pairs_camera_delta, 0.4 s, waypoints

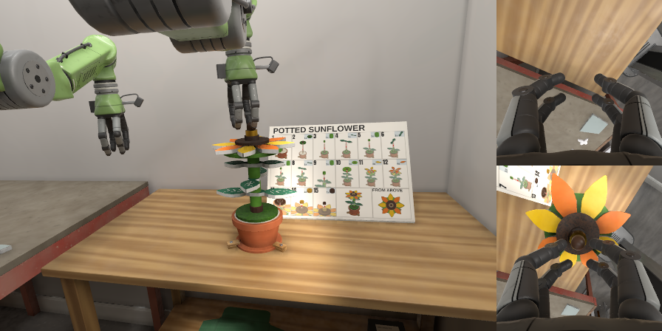R -11 -103 707, 7 96 25, 21 24 -95, 33, tips 19 -25 146, 18 23 147, -18 19 145, -18 -19 146. L -372 -50 842, 7 96 25, 20 24 -95, 44, tips 19 30 146, 18 -30 147, -18 -30 146, -18 30 146. Base. Camera 402, -7 -96 -26

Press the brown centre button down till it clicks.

R: position x=+37 y=-15 z=-36 rotation rx=+0.1 ry=+0.1 rz=+0.0 grip=-1 thumb thumb_x=+0 thumb_y=+1 thumb_z=+0 index index_x=+0 index_y=+1 index_z=+0 middle middle_x=+0 middle_y=+5 middle_z=+2 ring ring_x=+0 ring_y=-3 ring_z=+1 | L: position x=+0 y=+0 z=+0 grip=+1 thumb thumb_x=+0 thumb_y=+0 thumb_z=+0 index index_x=+0 index_y=+0 index_z=+0 middle middle_x=+0 middle_y=+0 middle_z=+0 ring ring_x=+0 ring_y=+0 ring_z=+0 | base forward=+0 left=+0 turn_left=+0.0
